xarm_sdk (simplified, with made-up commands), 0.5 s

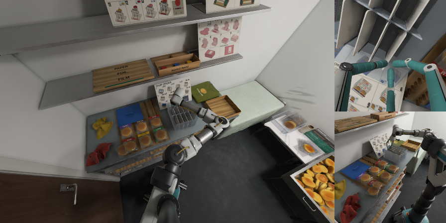R 197 -733 162, 19 -22 -96, 79 61 2, 10, tips 0 -13 199, 9 6 199, -8 6 199. Base. Head -68 56. Camera 3 -78 1093, 21 -51 -83, -93 -37 0
arm.set_servo_cartesian([196.9, -732.9, 161.6, 178.8, 16.7, 127.3])
arm.set_gripper_position(50)
arm.move_thumb(0.0, -12.9, 199.3)
arm.move_index(9.4, 6.1, 199.0)
arm.move_middle(-8.3, 6.3, 199.3)
base.move(0.0, 0.0, 0.0)
head.move(-68.2, 56.3)

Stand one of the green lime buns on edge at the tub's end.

arm.set_servo_cartesian([197.2, -732.9, 182.7, 178.8, 16.6, 127.4])
arm.set_gripper_position(99)
arm.move_thumb(0.0, -16.5, 199.2)
arm.move_index(14.2, 8.9, 199.0)
arm.move_middle(-14.6, 9.2, 199.2)
base.move(0.0, -0.1, 0.0)
head.move(-68.1, 56.3)
